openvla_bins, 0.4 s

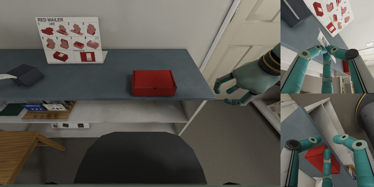R 309 1 386, 0 44 90, -87 45 -22, 30, tips 0 -23 146, 20 11 147, -20 11 147. L -647 -42 415, 32 -51 80, 9 -82 -57, 0, tips 0 8 146, 6 -4 146, -5 -3 146. Base. Head 0 49. Camera 1267, 0 -66 -75

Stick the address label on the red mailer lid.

129 128 128 128 128 128 54 128 128 128 128 128 128 128 128 128 129 128 127 128 128 128 19 128 128 128 128 128 128 128 128 128 85 69 128 128 128
